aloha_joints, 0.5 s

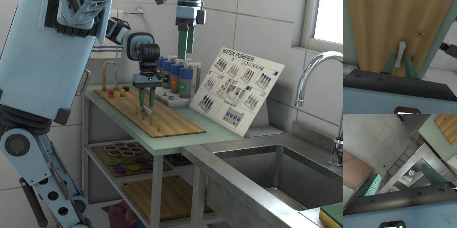R joints 9 110 27 126 -64 91 -112, 334 -371 353, -1 0 -100, 42 91 0, 110. L joints 80 47 -89 124 -118 85 -2, 349 180 51, 0 0 -100, -99 -17 0, 29. Torso joints 463. Base. Camera -19 -1566 543, 25 93 -28, 97 -24 6
[1.399, 0.813, -1.549, 2.168, -2.059, 1.483, -0.030, 0.26, 0.165, 1.923, 0.472, 2.201, -1.120, 1.591, -1.958, 1.00, 0.463, 0.000, 0.000, 0.000]

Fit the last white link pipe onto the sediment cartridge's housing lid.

[1.364, 0.804, -1.568, 2.130, -2.104, 1.447, -0.043, 0.26, 0.165, 1.923, 0.472, 2.201, -1.120, 1.591, -1.958, 1.00, 0.463, 0.000, 0.000, 0.000]
